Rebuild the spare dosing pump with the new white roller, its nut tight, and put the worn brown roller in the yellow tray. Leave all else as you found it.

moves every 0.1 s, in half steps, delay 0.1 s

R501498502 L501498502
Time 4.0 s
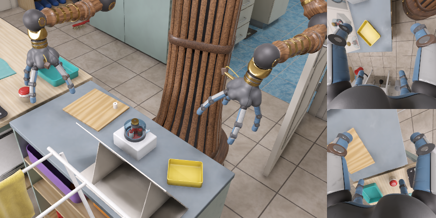C540 R391711532506599489405509530196t500390679i609500679m500609679r391500679e438654630 L571699479474596499506503600195t500610679i610500679m500390679r390500679e664636553

R501498502500498500500t500506500i494500500m500494500r506500500
R501498502500496500500t500512500i489500500m500489500r511500500
R501498504500496500500t500511500i489500500m500489500r511500500
Rt500509500i489500500m500489500r511500500
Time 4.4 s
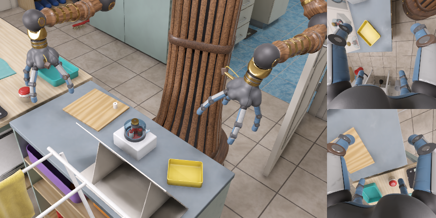C540 R391711532506599489404509528179t500401679i599500679m500599679r401500679e438653630 L570699479474596499506503600195t500610679i610500679m500390679r390500679e664636553

R503498501t500506500i489500500m500489500r511500500
Rt500505500i489500500m500489500r511500500
Rt500505500i489500500m500489500r511500500
Rt500507500i489500500m500489500r511500500
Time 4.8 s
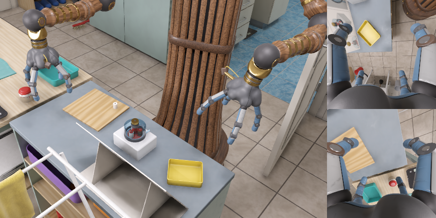C540 R391711532506599489404509528159t500408679i587500679m500587679r413500679e438653630 L571699479474596499506503600195t500610679i610500679m500390679r390500679e664636553

Rt500508500i489500500m500489500r511500500
R501496504t500508500i489500500m500489500r511500500
Rt500508500i489500500m500489500r511500500
R501498504t500509500i489500500m500489500r511500500
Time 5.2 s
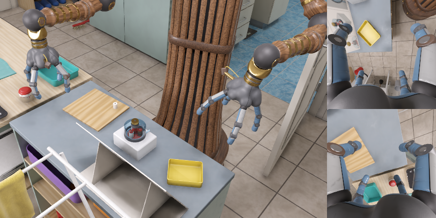C540 R391710532506599489404509528136t500418679i573500679m500573679r427500679e438654630 L570699479474596499506503600195t500610679i610500679m500390679r390500679e664636553

Rt500509500i488500500m500488500r512500500
Rt500509500i488500500m500488500r512500500
Rt500509500i488500500m500488500r512500500
Rt500511500i487500500m500487500r513500500
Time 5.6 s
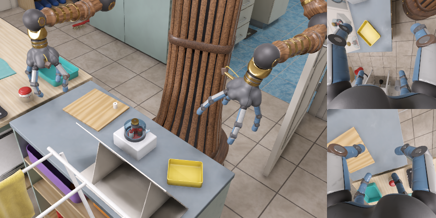C540 R391710532506599489404509528111t500429679i560500679m500560679r440500679e438654630 L570699479474596499506503600195t500610679i610500679m500390679r390500679e664636553

R504498500t500512500i487500500m500487500r513500500
R507496495498498501500t500512500i487500500m500487500r513500500
R512496491t500513500i487500500m500487500r513500500
R518496485496500501500t500513500i487500500m500487500r513500500
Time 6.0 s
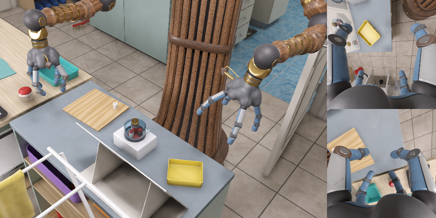C540 R392710531506599488404509527081t500444679i545500679m500545679r455500679e438654630 L570699479474596499506503600195t500610679i610500679m500390679r390500679e664636553

R524496478496500501500t500513499i488500499m500488499r512500499
R529494476496498501500t500513499i493500499m500493499r507500499e514504482
R534492472496498501500t500513500i496500500m500496500r504500500e520508479
R541492467494498500500t500503500i498500499m500498499r502500499e520508479
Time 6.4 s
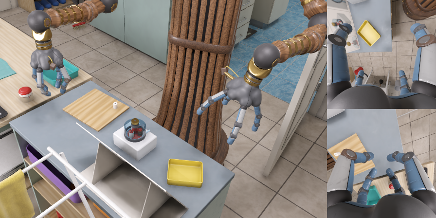C540 R398709525505599486404509526054t500461679i534500679m500534679r466500679e442655627 L570699479474596499506503600195t500610679i610500679m500390679r390500679e664636553

R544492464494498500500t500508496i484500493m500484493r516500493e523508481
R548492462493498503500t500503500i499500500m500499500r501500500e524508480
R554492462493498503500t500508498i492500497m500492497r508500497e529508480
R556490461492498501500t500516493i481500490m500481490r519500490e531508480
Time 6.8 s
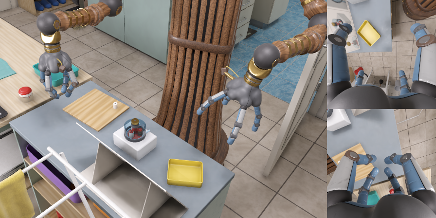C540 R408708516504598481403509524041t500467678i527500677m500527677r473500677e448658624 L571699479474596499506503600195t500610679i610500679m500390679r390500679e664636553

R560492462492498501500t500499501i505500502m500505502r495500502e533510479
R565492464492498501500t500495504e534512483
R568490465492498501500e537510484
R569490467491498499500t500497502e539510485
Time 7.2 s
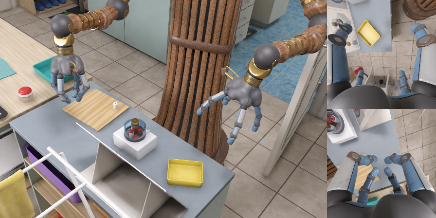C540 R423706508504597475403510522043t500468679i530500678m500530678r470500678e457660620 L571699479474596499506503600195t500610679i610500679m500390679r390500679e664636553

R573492472491498499500i503500501m500503501r497500501e543510488
R574494476492498501500e542512492
R573494478492500501500e543512494
R571496483494500500500e542510497
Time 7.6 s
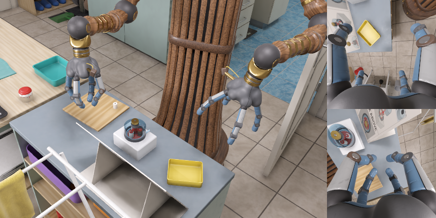C540 R439704501505595470403512521046t500467679i533500679m500533679r467500679e467663619 L571699479474596499506503600195t500610679i610500679m500390679r390500679e664636553

R570496488494500500500e541510501
R570498492494500500500e543510505
R568498498494500500500e541510508
R565498503494500500500e538508511
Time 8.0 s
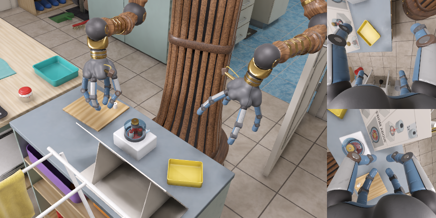C540 R455704499505594466403512520046t500467679i533500679m500533679r467500679e477666621 L571699479474596499506503600195t500610679i610500679m500390679r390500679e664636553

R560500507494500500500e535508514
R557500508e534506515
R554502511496500501500e530506516
R548500514496500501500e527506520
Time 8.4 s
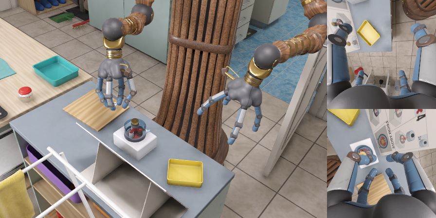C540 R468704501504593462403512520046t500467679i533500679m500533679r467500679e485667626 L571699479474596499506503600195t500610679i610500679m500390679r390500679e664636553

R545502517496500501500e525506520
R541502518e523504521
R536502521498502501500
R532502522497502503500
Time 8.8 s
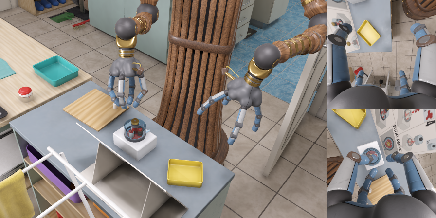C540 R477705504503592461403512521046t500467679i533500679m500533679r467500679e490669631 L571699479474596499506503600195t500610679i610500679m500390679r390500679e664636553

R526502522
R523502521499500503500
R521500520
R518500519499500503500
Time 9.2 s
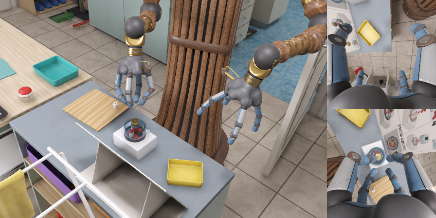C540 R483705508500591460403510521046t500467679i533500679m500533679r467500679e493669637 L571699479474596499506503600195t500610679i610500679m500390679r390500679e664636553

R513500518497502503500
R511500517
R508500516
R507500512499500503500e494502507
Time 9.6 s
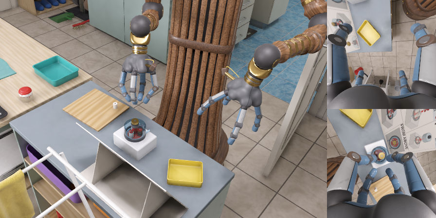C540 R485705511499591458403509522046t500467679i533500679m500533679r467500679e495669641 L571699479474596499506503600195t500610679i610500679m500390679r390500679e664636553

R506500510
R506498510
R501498508
hold
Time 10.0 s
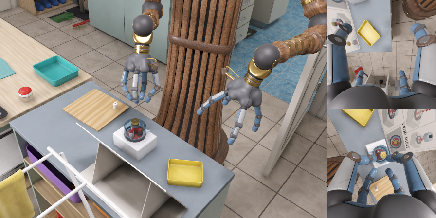C540 R486705513498591458403507522046t500467679i533500679m500533679r467500679e495670643 L571699479474596499506503600195t500610679i610500679m500390679r390500679e664636553

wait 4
R497500503
hold
hold
R498500501503506497500
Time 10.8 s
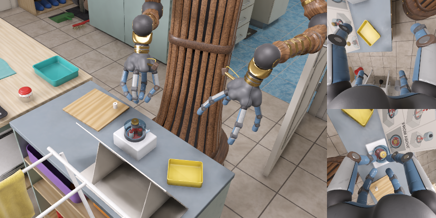C540 R486706513498591458403507522046t500467679i533500679m500533679r467500679e495670643 L571699479474596499506503600195t500610679i610500679m500390679r390500679e664636553

R497502497506514493500
R495504491510520492500
R496506489511526489500
R496508489513528489500
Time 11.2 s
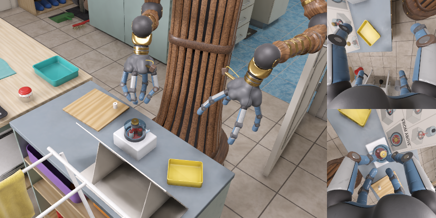C540 R485707512497593463406511534046t500467679i533500679m500533679r467500679e493669637 L571699479474596499506503600195t500610679i610500679m500390679r390500679e664636553

R494508490513530489500
R494508490513532489500
R496510489515530490500
R496510489515530490500
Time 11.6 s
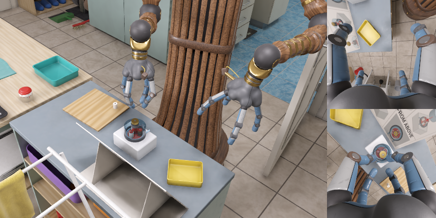C540 R485709509498596472416514553046t500467679i533500679m500533679r467500679e492669630 L571699479474596499506503600195t500610679i610500679m500390679r390500679e664636553

R494510490514532492500
R494512490512532493500
R494512490513532495500
R494514490515532494500
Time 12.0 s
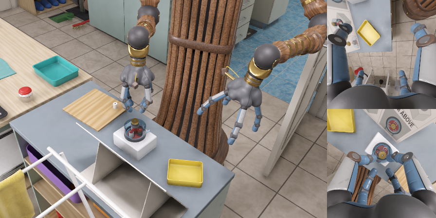C540 R484712506499599485435511575046t500467679i533500679m500533679r467500679e490666618 L571699479474596499506503600195t500610679i610500679m500390679r390500679e664636553

R496516489513530495500
R496520489514530497500
R494522490512528498500
R495522493508520499500
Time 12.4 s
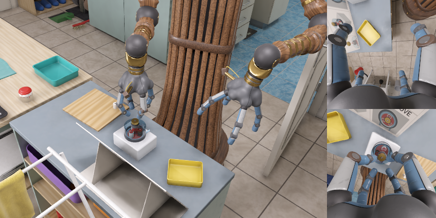C540 R483717504499600496455503589046t500467679i533500679m500533679r467500679e489663609 L571699479474596499506503600195t500610679i610500679m500390679r390500679e664636553

R497520499506512500500
R498512501502506499500
hold
hold
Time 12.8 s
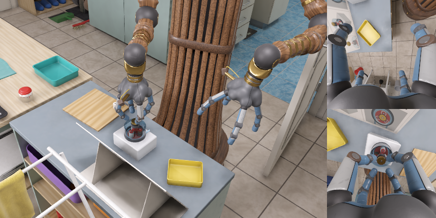C540 R483720503500600500463500593046t500467679i533500679m500533679r467500679e489663607 L571699479474596499506503600195t500610679i610500679m500390679r390500679e664637553

hold
R499510503
R499520503
R499522503
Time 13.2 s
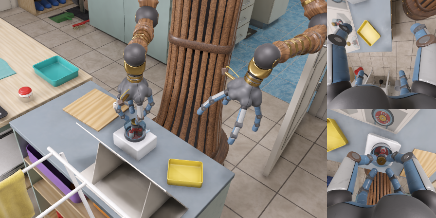C540 R483721503500600500463500593046t500467679i533500679m500533679r467500679e489663607 L571699479474596499506503600195t500610679i610500679m500390679r390500679e664636553

R498520501
R499520503
R499516503
hold
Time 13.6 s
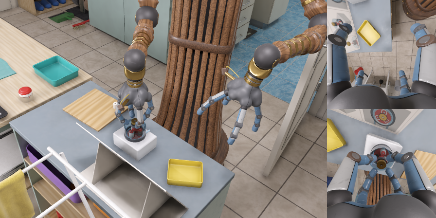C540 R483727503500600500463500593046t500467679i533500679m500533679r467500679e489663607 L571699479474596499506503600195t500610679i610500679m500390679r390500679e664636553

R499500503t500504500i497500500m500497500r503500500
Rt500506500i495500500m500495500r505500500
R499500503t500506500
R499500503t500506500i495500500m500495500r505500500
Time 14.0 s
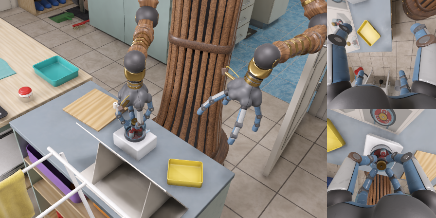C540 R483728503500600500463500593039t500471679i530500679m500530679r470500679e489663607 L571699479474596499506503600195t500610679i610500679m500390679r390500679e664636553

Rt500506500i495500500m500495500r505500500
Rt500506500i495500500m500495500r505500500
Rt500506500i495500500m500495500r505500500
Rt500501500i495500500m500494500r506500500
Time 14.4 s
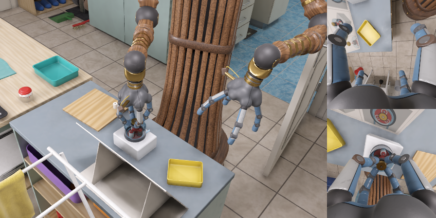C540 R483728503500600500463500593028t500478680i524500679m500525679r475500679e489663607 L571699479474596499506503600195t500610679i610500679m500390679r390500679e664636553

Rt500500499i495500500m500499500r500500499
R497500503500498500500t500505497i496500498m500495497r505500497
R499500503500482500500t500511495i490500494m500488494r512500494
R499500503500460500500t500516493i484500491m500482491r519500491
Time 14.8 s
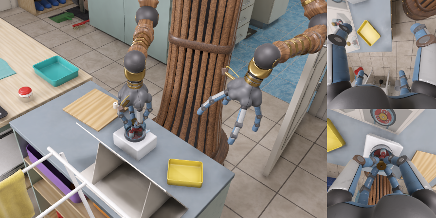C540 R483728503500600500462500593027t500477680i522500680m500524680r475500679e489663607 L571699479474596499506503600195t500610679i610500679m500390679r390500679e664636553

R499500503500434500500t500512495i487500493m500485493r515501493
R497498503500412500500t500513494i486499493m501483492r517501492
R497498503500404500500t500514493i484498491m501481490r518501490
R497498503500404500500t500516492i482498490m502480489r520501489
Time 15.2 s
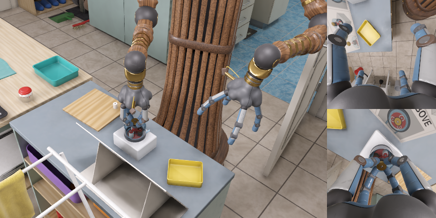C540 R483728503500600500418500557024t500479680i521501678m499523679r477499679e488663607 L571699479474596499506503600195t500610679i610500679m500390679r390500679e664636553

R497498503500404500500r520502489
R497498503500404500500i483498490
R496498501500404500500t500515492
R496498501500404500500
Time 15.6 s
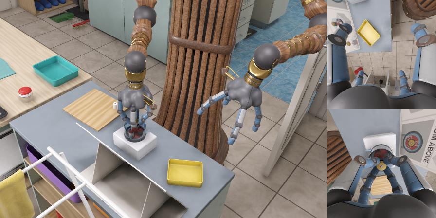C540 R483728503500600500401500487023t500480680i521500678m499522679r477500679e486663608 L571699479474596499506503600195t500610679i610500679m500390679r390500679e664636553

R496498501500404500500
R494498502500404500500
R494498502500404500500
R496498500500404500500
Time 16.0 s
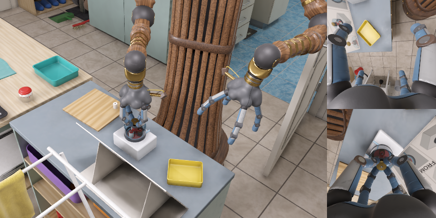C540 R483728503500600500436500423023t500479680i521500678m500522679r478500679e484663608 L571699479474596499506503600195t500610679i610500679m500390679r390500679e664636553

R496498500500404500500
R496498500499402498500e478494493
R496498500499402498500
R496498500498404501500
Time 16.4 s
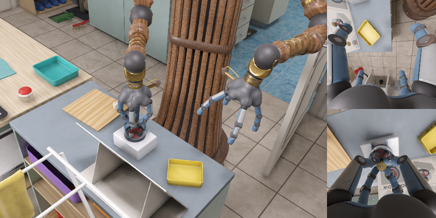C540 R483728503501600501506501400023t500479680i521500678m500522679r478500679e481662607 L571699479474596499506503600195t500610679i610500679m500390679r390500679e664636553

R497498499498404501500
R497498499500404500500
R497498499500404500500
R497498499497404499500
